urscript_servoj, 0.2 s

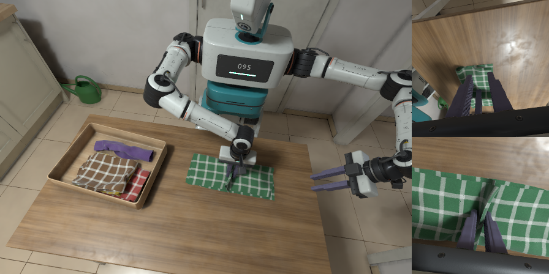R joints 97 7 -109 91 -82 72 83, 419 21 14, 0 0 -100, -3 -100 0, 15. L joints 115 60 -119 81 -46 82 104, 474 298 147, -10 -50 -86, 99 -3 -10, 31. Torso joints 305. Base. Camera 829 -77 800, -59 -3 -80, -14 99 6
servoj([1.6990, 0.1205, -1.9018, 1.5838, -1.4373, 1.2544, 1.4486]) # right
rq_move(225) # right
servoj([1.9995, 1.0434, -2.0745, 1.4189, -0.8051, 1.4359, 1.8114]) # left
rq_move(194) # left
set_torso([0.305])
set_base([0.000, 0.000, 0.0000])

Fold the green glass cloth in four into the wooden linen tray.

servoj([1.6943, 0.1173, -1.9057, 1.5789, -1.4373, 1.2555, 1.4464]) # right
rq_move(226) # right
servoj([1.9989, 1.0422, -2.0744, 1.4171, -0.8046, 1.4364, 1.8109]) # left
